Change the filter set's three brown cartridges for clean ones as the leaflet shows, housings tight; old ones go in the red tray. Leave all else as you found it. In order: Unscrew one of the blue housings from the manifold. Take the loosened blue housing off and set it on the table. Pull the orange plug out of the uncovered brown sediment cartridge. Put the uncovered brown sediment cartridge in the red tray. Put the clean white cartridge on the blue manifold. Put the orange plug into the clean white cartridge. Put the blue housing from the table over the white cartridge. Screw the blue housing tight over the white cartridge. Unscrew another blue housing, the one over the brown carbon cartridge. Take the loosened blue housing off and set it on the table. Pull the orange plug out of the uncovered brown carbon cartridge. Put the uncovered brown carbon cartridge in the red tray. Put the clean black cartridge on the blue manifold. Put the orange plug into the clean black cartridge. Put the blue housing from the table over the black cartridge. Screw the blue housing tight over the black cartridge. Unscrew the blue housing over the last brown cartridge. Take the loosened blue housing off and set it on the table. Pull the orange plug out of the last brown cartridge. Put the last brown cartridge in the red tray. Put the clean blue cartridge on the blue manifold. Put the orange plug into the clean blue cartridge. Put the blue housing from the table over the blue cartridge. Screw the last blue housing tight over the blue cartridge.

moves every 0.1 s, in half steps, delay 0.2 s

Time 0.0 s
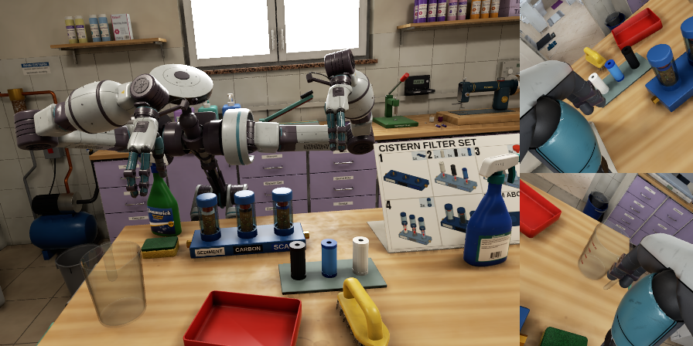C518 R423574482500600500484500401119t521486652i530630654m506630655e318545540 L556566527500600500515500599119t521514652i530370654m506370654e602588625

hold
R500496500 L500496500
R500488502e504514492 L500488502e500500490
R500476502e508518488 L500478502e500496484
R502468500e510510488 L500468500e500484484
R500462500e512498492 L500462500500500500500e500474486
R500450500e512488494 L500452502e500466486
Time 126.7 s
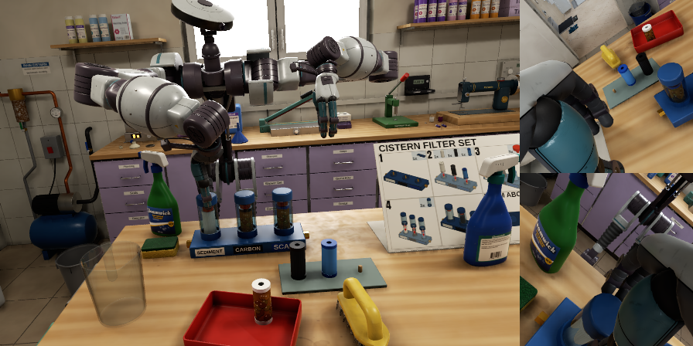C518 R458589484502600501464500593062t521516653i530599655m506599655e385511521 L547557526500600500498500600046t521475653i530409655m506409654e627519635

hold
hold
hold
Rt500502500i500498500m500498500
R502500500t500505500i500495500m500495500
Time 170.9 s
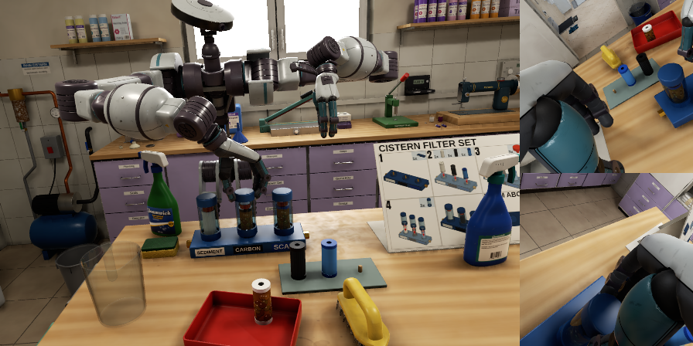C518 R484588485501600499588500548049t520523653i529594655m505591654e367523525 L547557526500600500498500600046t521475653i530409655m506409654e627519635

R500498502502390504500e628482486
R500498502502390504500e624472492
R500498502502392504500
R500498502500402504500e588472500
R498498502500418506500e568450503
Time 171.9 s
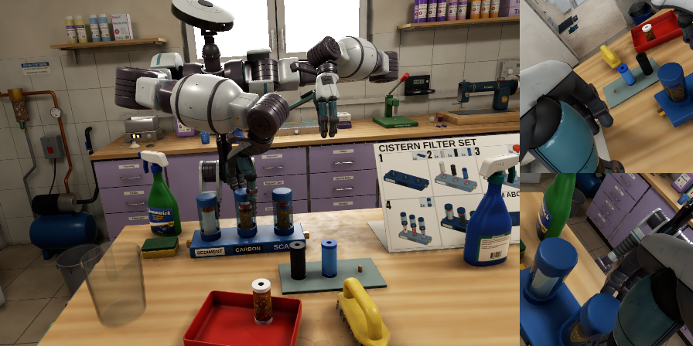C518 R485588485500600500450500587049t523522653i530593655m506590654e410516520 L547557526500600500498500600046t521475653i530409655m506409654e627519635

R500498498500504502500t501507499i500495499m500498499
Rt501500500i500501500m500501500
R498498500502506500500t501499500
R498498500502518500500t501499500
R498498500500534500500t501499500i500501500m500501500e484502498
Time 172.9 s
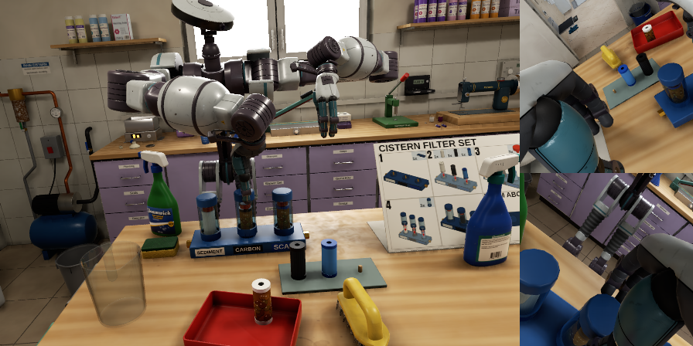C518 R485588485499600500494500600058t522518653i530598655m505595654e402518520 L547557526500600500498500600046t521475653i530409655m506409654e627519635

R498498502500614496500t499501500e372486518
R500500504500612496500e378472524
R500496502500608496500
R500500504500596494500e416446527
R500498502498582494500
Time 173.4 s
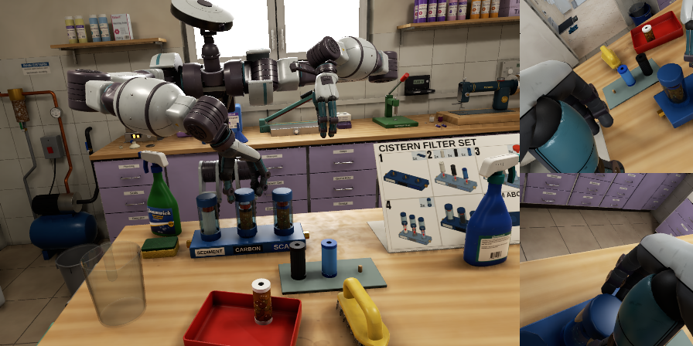C518 R484588485497600500587503549063t521516653i530599655m505600654e368512525 L547557526500600500498500600046t521475653i530409655m506409654e627519635

R500498502498574496500e470408525
R500500504500562498500
R502498502500550498500
R502502502498544498500e534402517
R500500500498542500500
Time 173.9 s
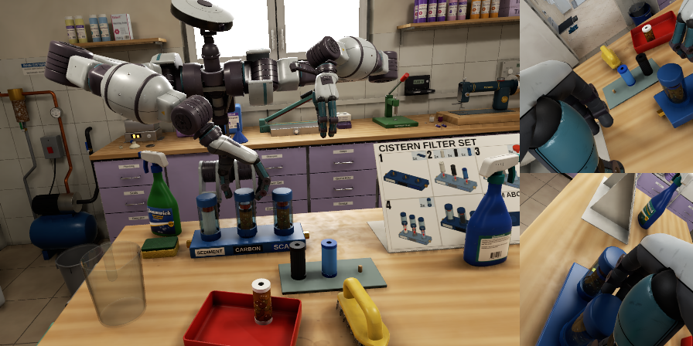C518 R484588485499600501599501486063t521516653i530599655m505600654e362494529 L547557526500600500498500600046t521475653i530409655m506409654e627519635

R500498500498540500500e589366530 Le500500502
R500500500498538500500e609368536
R500496500498530500500e601394536
R498498500500526502500e575430529
R498502502500524502500
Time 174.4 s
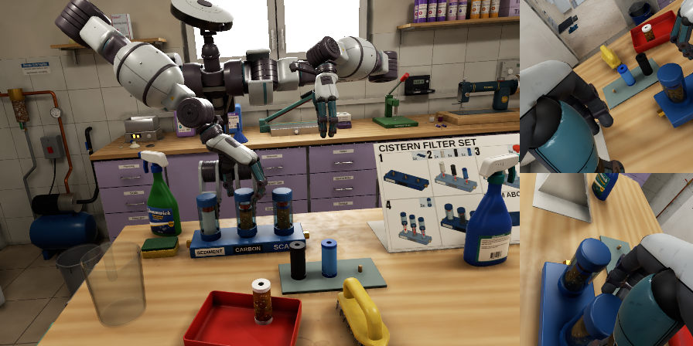C518 R485588485500600500587500451063t521516653i530599655m505600654e379465535 L547557526500600500498500600046t521475653i530409655m506409654e627519635

R498500498498524500500
R498502500500524500500e456538483
R498500498500524500500e454546481
R502496498498524500500
R502502502500524500500
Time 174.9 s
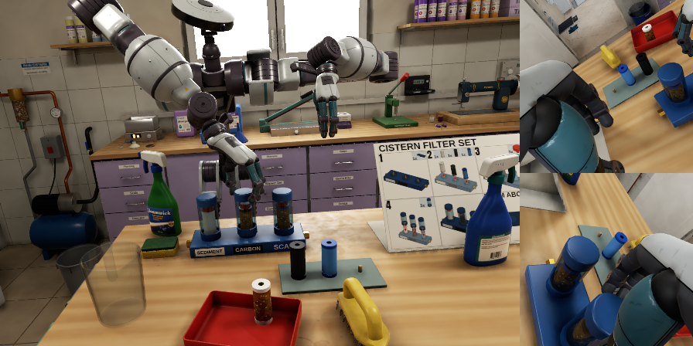C518 R484588486500600501574501432063t521516653i530599655m505600654e384460537 L547557526500600500498500600046t521475653i530409655m506409654e627519635

R504498502500532500500
R502500500500558502500e518514490
R500500500498584502500e554506489
R502500500498602502500e582496491
R504498500498608502500e602496492
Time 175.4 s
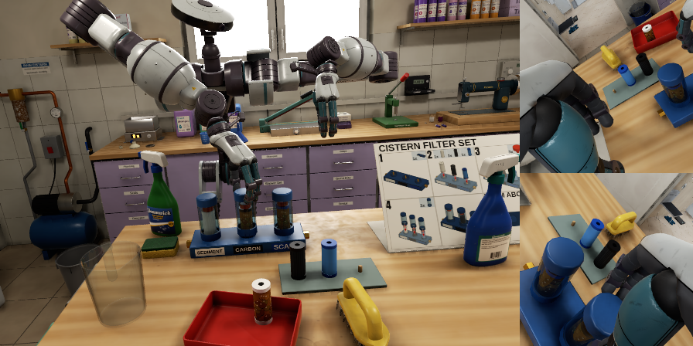C518 R485588486500600501548501412063t521516653i530599655m505600654e381466534 L547557526500600500498500600046t521475653i530409655m506409654e627519635

R504502500498608504500
R504504502500608504500e582558473
R504502500500608504500e545614453
R498504498502610504500e545614459
R496508498502612504500
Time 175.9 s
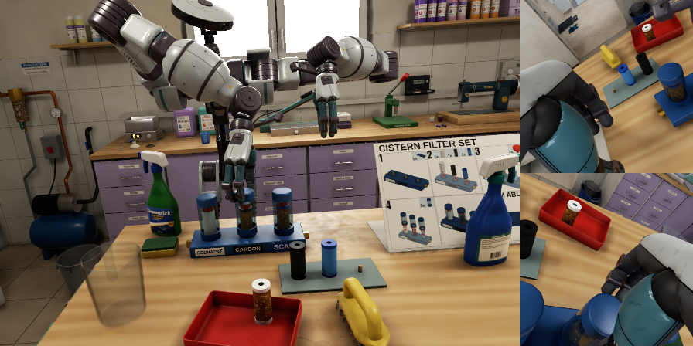C518 R485587485502600500447501415063t521516653i530599655m505600654e402478528 L548557526500600500498500600046t521475653i530409655m506409654e627519635

R504498500500610504500
R506504506502600504500e548570487
R506502504502586504500e526582486
R500502498502554502500e510564488
R498502498502522502500
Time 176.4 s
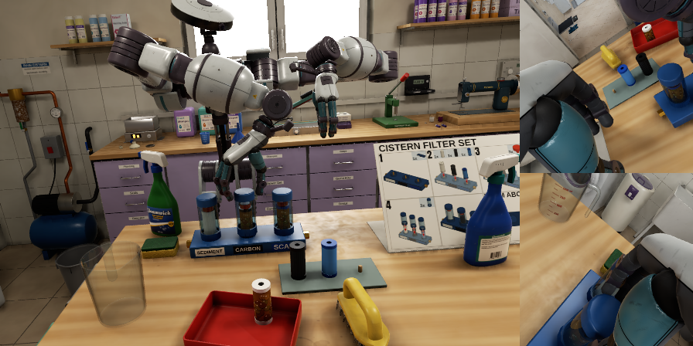C518 R485588485501600499401501488063t521516653i530599655m505600654e412494523 L547557526500600500498500600046t521475653i530409655m506409654e627519635

hold
hold
hold
hold
hold
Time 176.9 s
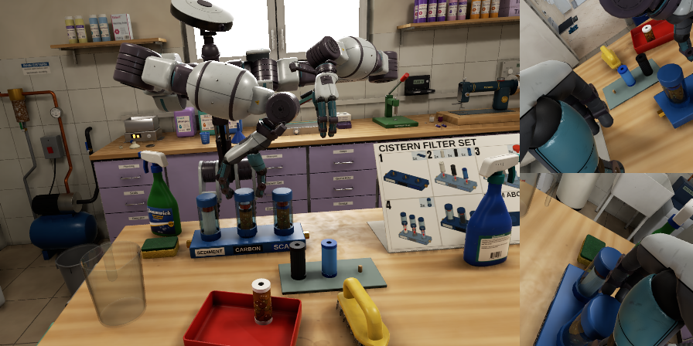C518 R485587485499600500401500513063t521516653i530599655m505600654e414502522 L547557526500600500498500600046t521475653i530409655m506409654e627519635

R500504500
hold
hold
hold
Rt500503500i500497500m500498500
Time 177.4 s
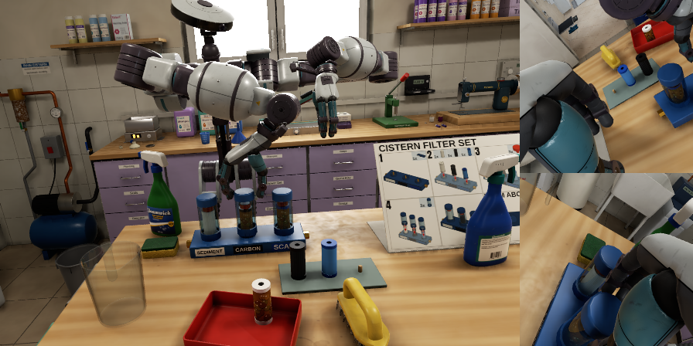C518 R485588485499600500401499512063t521516653i530599655m505600654e414502522 L547557526500600500498500600046t521475653i530409655m506409654e627519635

R500500498500498498500t500505500i500495500m500495500
R500500498500496498500t500505500i500495500
R500500500500490500500t500504500i501500500m500495500
R500500500500472500500t500504500i500501500m500496500e500474504
R500500500500452500500t500504500m500496500e496448510
R500498502500426500500t500502500i500497500m501500500e480440510
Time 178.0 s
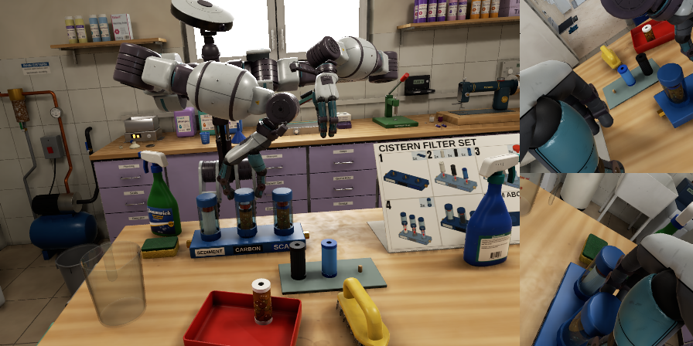C518 R485588485500600500400500506054t522521653i530597655m505594654e413500522 L547557526500600500498500600046t521475653i530409655m506409654e627519635

R500500502500404500500t500509498i500492499m501497499
R498500502500394498500t501517497i500487498m501493498
R498498500500390498500t501519496i499486498m500492498
R500498500500390498500t501520496i499485498m500491498
R500498502502390496500e394478512
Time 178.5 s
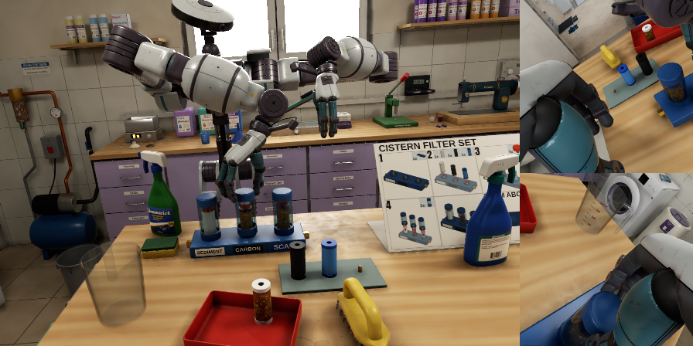C518 R485588485499600500419499442050t522524653i530596654m506593654e405490524 L547557526500600500498500600046t521475653i530409655m506409654e627519635

R500498502502390496500
R500498502502392496500e386494518
R500498502502398496500
R500498502502402494500e410506520
R502496502502416494500
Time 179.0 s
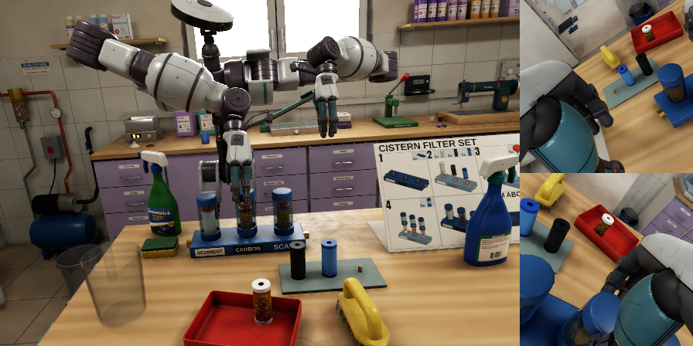C518 R485588485498600500506500400049t521524653i530595654m505593654e380485527 L547557526500600500498500600046t521475653i530409655m506409654e627519635

R502496504504432496500
R502498504504440498500e476490510
R502498504504444498500
R502496504504448498500
R504496502504452498500
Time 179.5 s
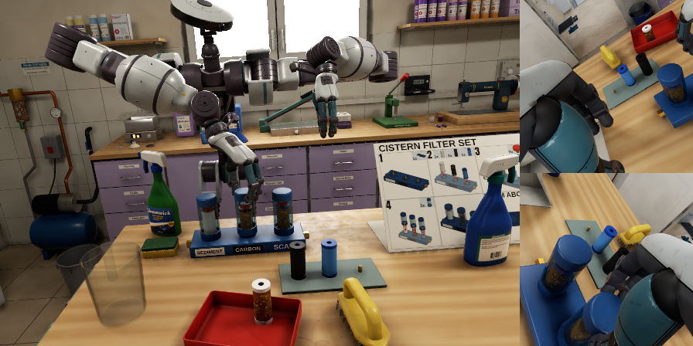C518 R484588485499600499571500430049t520524653i529595655m505593654e365484531 L547557525500600500498500600046t521475653i530409655m506409654e627519635

R504496502502454498500e470568491
R504496504502454498500t505521496i500487498e462606487
R504494504504452498500e466626487
R504494504504444500500e484632488
R502494504504436500500
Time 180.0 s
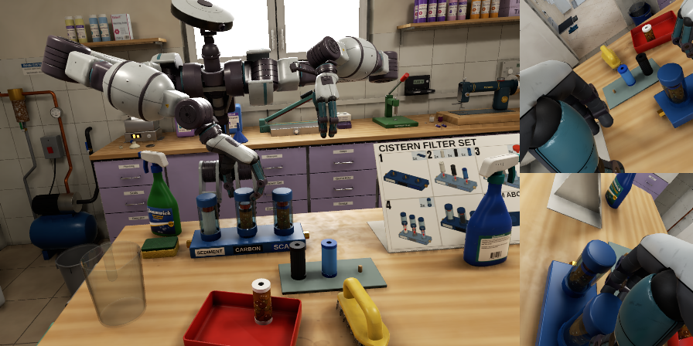C518 R484588485500600498595500468049t519524653i529594655m505592654e358496530 L547557526500600500498500600046t521475653i530409655m506409654e627519635

R502494504504430500500
R504494506502422500500
R504494504502414500500e572544477
R504494504504406502500
R504492504502398502500e612516474
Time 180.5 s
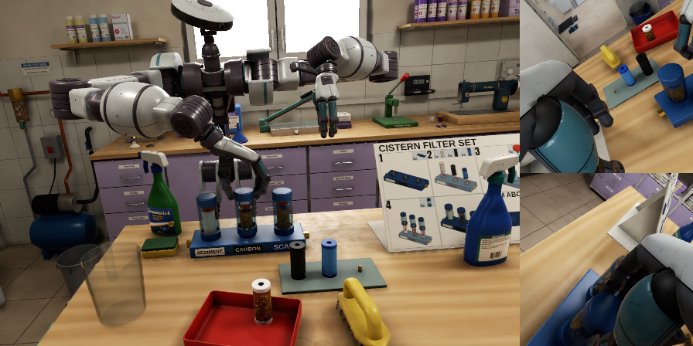C518 R484588485500600498594500535049t521523653i530594655m505591654e365524525 L547557525500600500498500600046t521475653i530409655m506409654e627519635

R504496502502392502500e624506476
R502496498502390504500
R502500498502390504500e628488488
R504496498502390504500e618474496
R504496502500396504500e602450500
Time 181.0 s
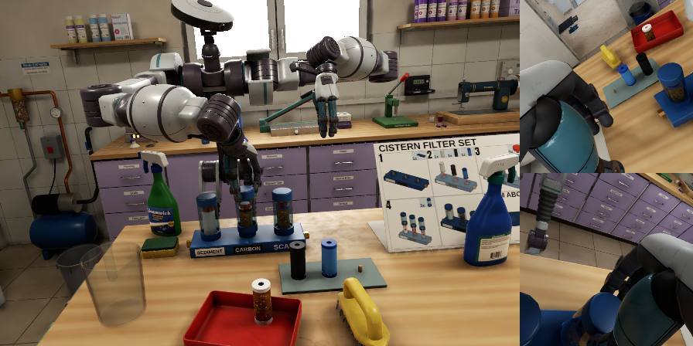C518 R484587485502600499526500597049t522523653i530594655m505591654e394526520 L547557526500600500498500600046t521475653i530409655m506409654e627519635

R502498504500410506500e580432503
R500494500498438506500e554440503
R498498500500470504500
hold
Rt501521496
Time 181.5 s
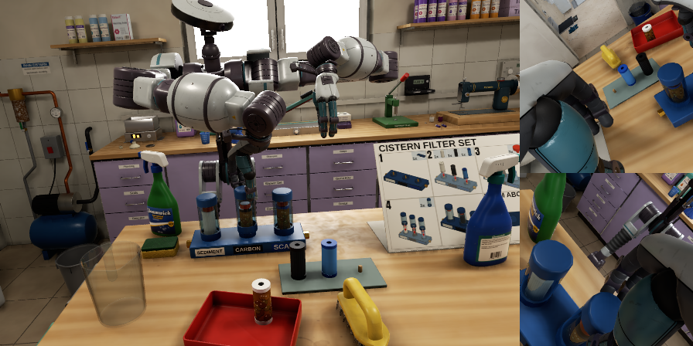C518 R485587485501600500452500587049t523523653i530594655m505591654e410515520 L547557526500600500498500600046t521475653i530409655m506409654e627519635

R500500500
hold
hold
R500498502
hold
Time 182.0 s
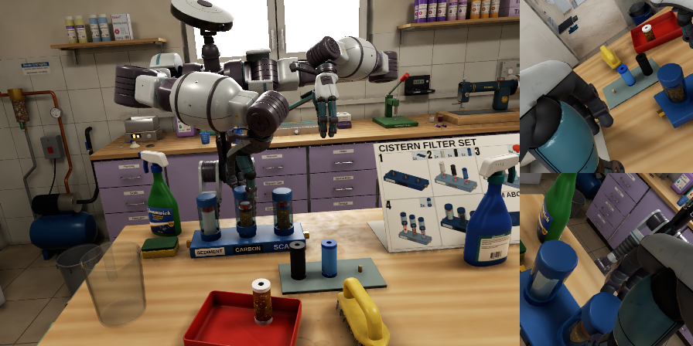C518 R485587485500600500451500587049t522523653i530594655m505591654e411515520 L547557526500600500498500600046t521475653i530409655m506409654e627519635

R500498500
hold
hold
R500478500
R500452500e498472502
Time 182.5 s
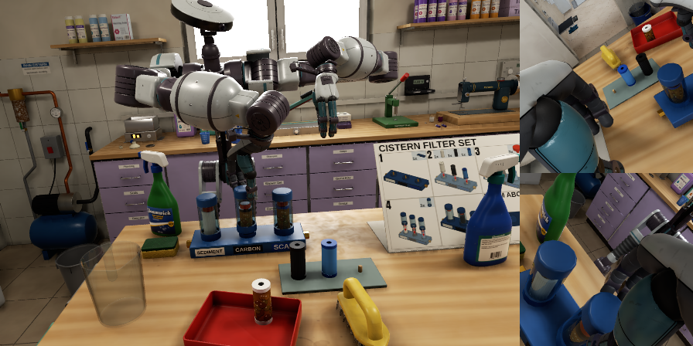C518 R485586485500600500451500587049t522523653i530594655m505591654e411515520 L547557526500600500498500600046t521475653i530409655m506409654e627519635

R500422500t500521496e500450504
R500404502e504422510
R498386504e502412512
R496376514500502500500e492408516
R489398548500510500500e466422513
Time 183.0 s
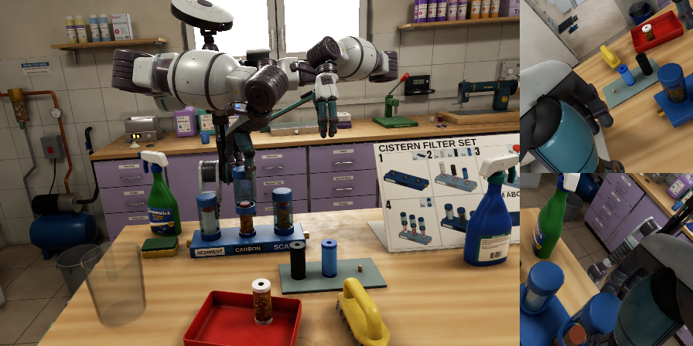C518 R485569485500600500451500587049t521523653i530594655m505592654e410505521 L547557526500600500498500600046t521475653i530409655m506409654e627519635

R479426584500516500500e432434513
R470478607502520500500e416466507
R468524609502520500500e418492503
R477576580504514500500e442532493
R489612546504508500500e466572483
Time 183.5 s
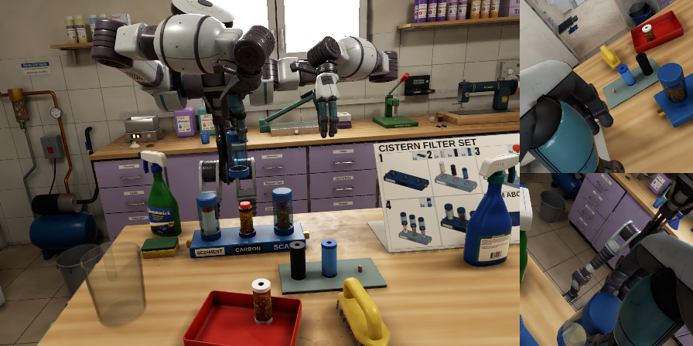C518 R480552506500600498463502593049t521524653i530594655m505592654e394485525 L547557526500600500498500600046t521475653i530409655m506409654e627519635

R498628518e486586480
R500622504504502500500e500574486
R500606500e508560490
R498594502e506552492
R498578504e504542494
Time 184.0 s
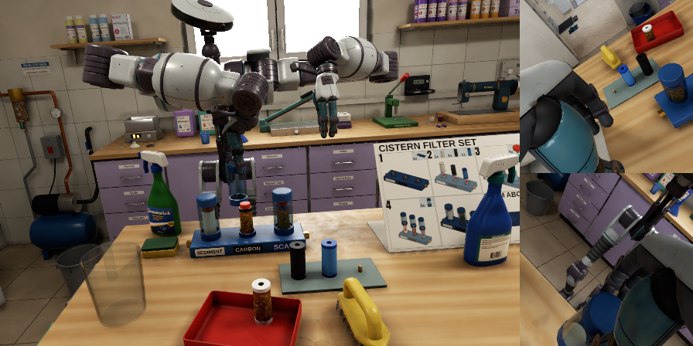C518 R479580512499600500466499594049t521524653i530594655m505592654e391500522 L547557525500600500498500600046t521475653i530409655m506409654e627519635

R500562502e506534496
R502544500e504524498
R500534500e502518500
R500518500
hold
